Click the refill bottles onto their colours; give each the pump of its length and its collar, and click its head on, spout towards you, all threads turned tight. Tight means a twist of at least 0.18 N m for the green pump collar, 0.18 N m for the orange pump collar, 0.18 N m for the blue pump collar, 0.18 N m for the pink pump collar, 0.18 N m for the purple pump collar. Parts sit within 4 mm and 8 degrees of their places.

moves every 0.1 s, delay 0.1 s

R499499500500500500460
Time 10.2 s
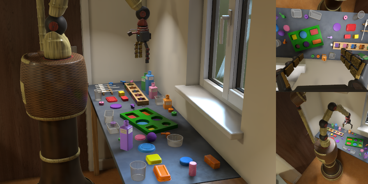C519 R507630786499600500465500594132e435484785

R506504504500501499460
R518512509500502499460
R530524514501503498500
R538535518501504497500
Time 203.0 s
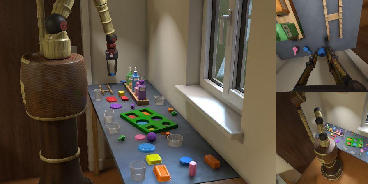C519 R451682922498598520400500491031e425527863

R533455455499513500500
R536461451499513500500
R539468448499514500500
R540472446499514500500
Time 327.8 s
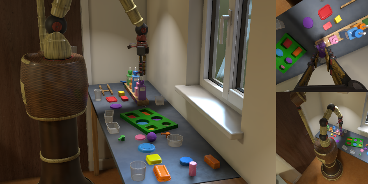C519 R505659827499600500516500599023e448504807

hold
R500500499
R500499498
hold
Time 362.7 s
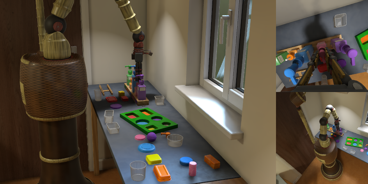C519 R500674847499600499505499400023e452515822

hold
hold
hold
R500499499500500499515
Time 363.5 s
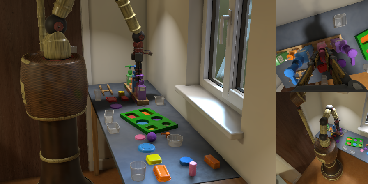C519 R500674847499600499505499400024e452515822

hold
hold
hold
hold
hold
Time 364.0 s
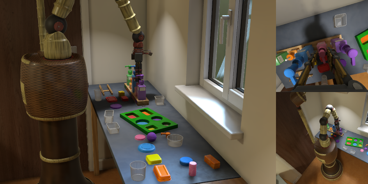C519 R500674847500600499505499400038e452515822

hold
R499498498
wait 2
R499496499500500500503
R499482499
R500465497501502500500
R503451486501508500500
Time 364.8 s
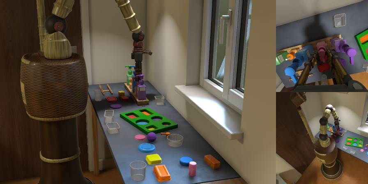C519 R500671847499600499505499400038e450513821

R505449472500517500500
R511462454500529501500
R514482440500540501500
R517499432500545501500
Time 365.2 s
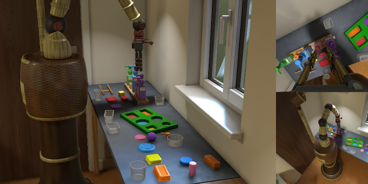C519 R502653836500600500480500402040e443500811

R517507431500545501500
R515510432499545501500
R514510432499546500500
R514510432499546500500
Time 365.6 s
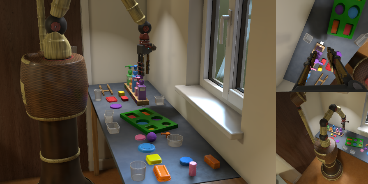C519 R510654809499600501425500434041e449501797

R515511432499546500500
R516511432499546500500
R516511432498546500500
R515510432498545500500
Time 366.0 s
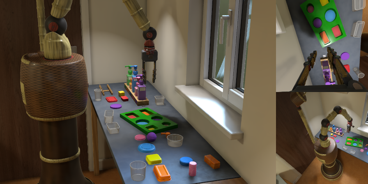C519 R518659781499600502400499495041e455506782

R514510432499545500500
R514510433499546500500
R514511433499546500500
R515510434498545500500
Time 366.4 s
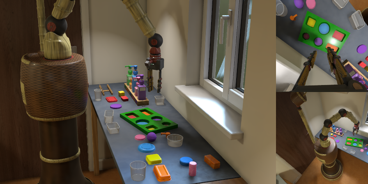C519 R525664752499600502419498558041e460514766

R514511434498545500500
R515511434499545499500
R514514435499545500500
R513521437499546500500
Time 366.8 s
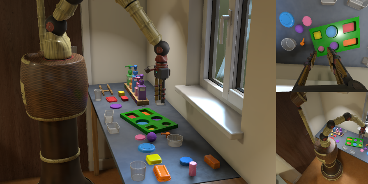C519 R533669724499600502472498596041e465524751

R512531443498544500500
R509543453498538500500
R507550466499531499500
R503548481499518499500
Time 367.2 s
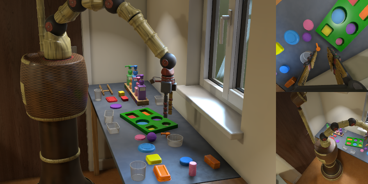C519 R539682700499600501533499594041e470543737

R500537492
R499519499
R498506501499500499500
hold
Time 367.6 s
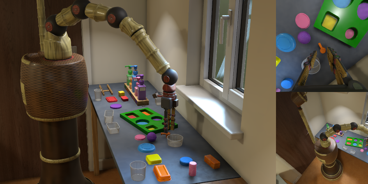C519 R540699695499600501548500588041e472558733

hold
hold
hold
R499498502
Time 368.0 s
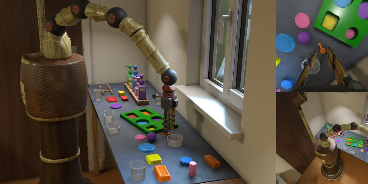C519 R540699695499600501548500588041e472558733

hold
hold
R498498501
hold
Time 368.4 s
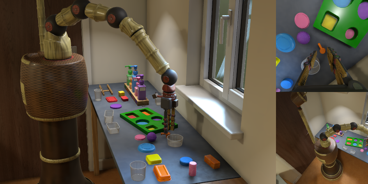C519 R540699695499600501548500588041e473558733

hold
R499506502500499499500
R500514503499498499500
R499519503
R500515502500499499474
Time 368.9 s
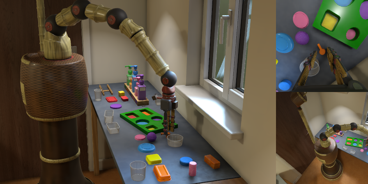C519 R540702696500600500547500588041e473561733

R498509501
hold
R498497500499500500500
hold
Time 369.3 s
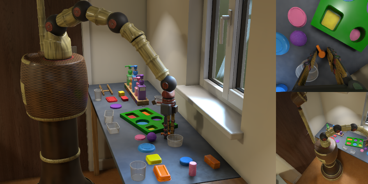C519 R541707696501600500546499589040e473565733

hold
hold
hold
hold
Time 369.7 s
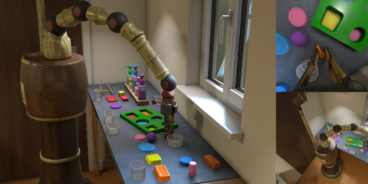C519 R540707696500600500546500589024e474564733

R499498501
hold
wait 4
R498497501
hold
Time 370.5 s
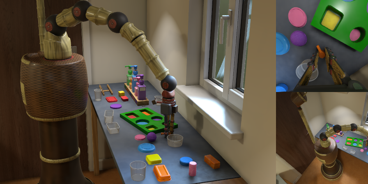C519 R541707696500600500546500589023e474565733

hold
R499498500
R499495500
R498481501
R498463503
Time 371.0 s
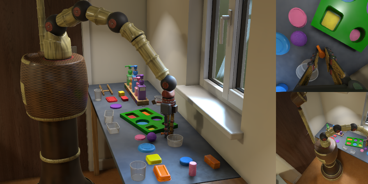C519 R540707696500600500546500589023e474564733

R497446510
R494438518
R492438528501499501500
R490443537501497501500
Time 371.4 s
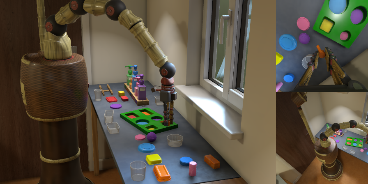C519 R539687700501600499546500589023e470546737

R488452546501497501500
R486459553501497501500
R484467558501497501500
R484473562500497501500
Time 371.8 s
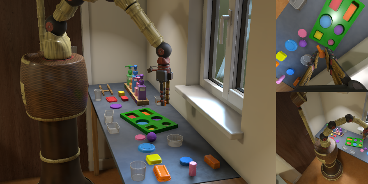C519 R534667718501600499542500591023e464524748

R483480564500497501500
R483484565501497501500
R483488566501497501500
R483489566501497501500
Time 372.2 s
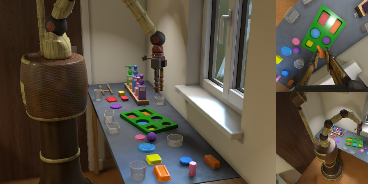C519 R527658744501600499539501592023e458511763

R482490567501496500500
R482490567501496500500
R482490566501497501500
R482490566501497501500
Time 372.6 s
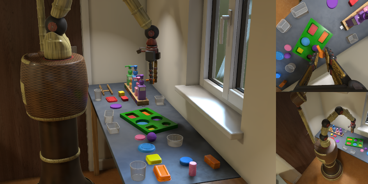C519 R520654771501600498534501594023e452503778

R483491567501497500500
R483490567501497500500
R482490567501497501500
R482490566501497501500
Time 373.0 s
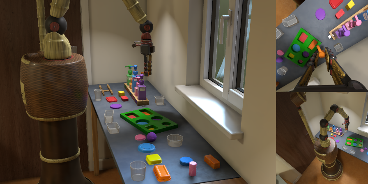C519 R512650799501600498530501595023e447499792

R483490566502497500500
R483489566502497500500
R483490566501497501500
R483491566501497501500
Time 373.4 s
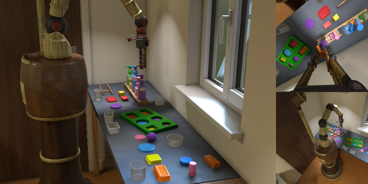C519 R505646826501600499526501597023e441496805

R483493566501497501500
R483495566501497500500
R482500565501497500500
R483507564502496500500
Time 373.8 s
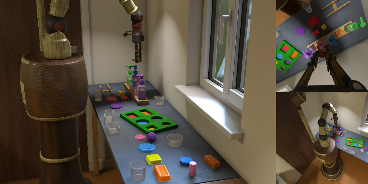C519 R497644854501600498521502598023e436496819

R484521559502496501500
R486533553501497501500
R489547541
R492554528
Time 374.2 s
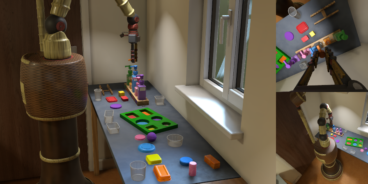C519 R491652879500600498516502599023e437505834

R495550514502499499500
R497537504
R498519499
R499506499
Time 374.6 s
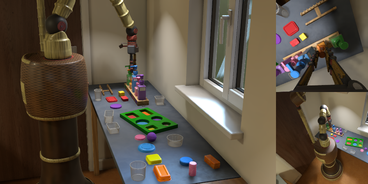C519 R489672888501600498515501599023e442519844

hold
hold
hold
hold
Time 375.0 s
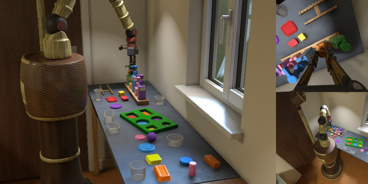C519 R488674888501600499515501599023e442520844

R500499497
hold
hold
hold
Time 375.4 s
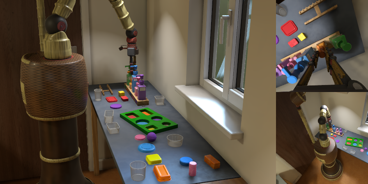C519 R489674887501600499515501599023e443520844

hold
R500500499
R500503498
R501504498500500501500
R500504498
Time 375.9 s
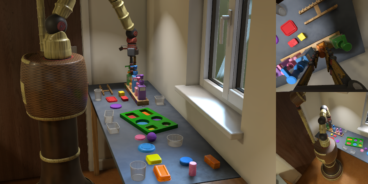C519 R489675887501600499515501599023e443521844

R500504498
R499505498
R499504499
R499505499
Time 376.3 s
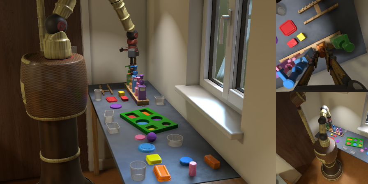C519 R489677887500600499515501599023e444523845

R499506499
R499507499
R499507499
R499508499
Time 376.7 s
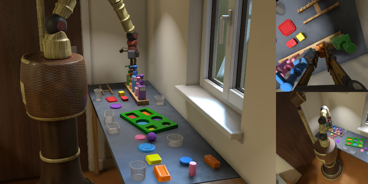C519 R489679887500600499515501599023e445524846

hold
R499509498
hold
R500499499
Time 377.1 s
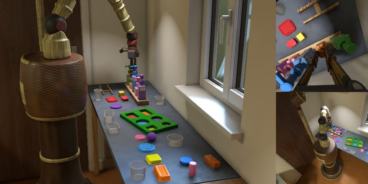C519 R489679887500600499515501599023e445525846

hold
hold
hold
hold
